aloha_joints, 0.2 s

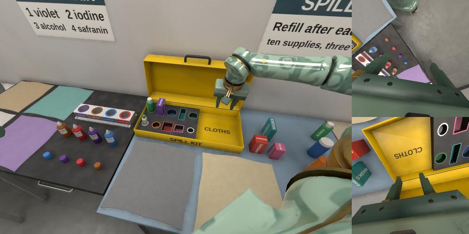R joints 78 81 -82 111 -137 94 -131, 422 -461 147, 17 -16 -97, 71 71 1, 46. L joints 108 43 -87 95 145 -126 98, 484 225 319, 0 0 -100, 0 100 0, 110. Torso joints 380. Base. Head -31 46. Camera 120 -42 568, 59 -36 -72, -52 -85 0
[1.886, 0.755, -1.517, 1.661, 2.534, -2.198, 1.705, 1.00, 1.361, 1.417, -1.437, 1.941, -2.394, 1.647, -2.286, 0.42, 0.380, 0.000, 0.000, 0.000, -0.549, 0.800]

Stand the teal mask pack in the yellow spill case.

[1.887, 0.755, -1.518, 1.661, 2.533, -2.198, 1.705, 1.00, 1.328, 1.563, -1.437, 1.986, -2.339, 1.566, -2.331, 0.42, 0.380, 0.000, 0.000, 0.000, -0.548, 0.801]
